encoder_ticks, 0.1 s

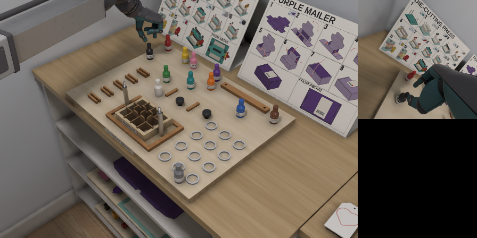R joints -35 84 315 -21 -53 36, 804 483 110, 0 -1 -100, 99 12 0, 3, tips 20 30 123, 21 67 123, 5 29 74, -9 31 82, -18 33 72. Torso joints 696. Base. Camera 372 -724 868, 30 68 -67, 91 -42 -3
1648,3003,315,1804,1449,2463,3,20,30,123,21,67,123,5,29,74,-9,31,82,-18,33,72,696,0,0,2048

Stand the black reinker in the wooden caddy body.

1649,3001,314,1813,1457,2446,4,20,29,123,21,67,124,5,29,75,-9,31,81,-18,33,72,696,0,0,2048
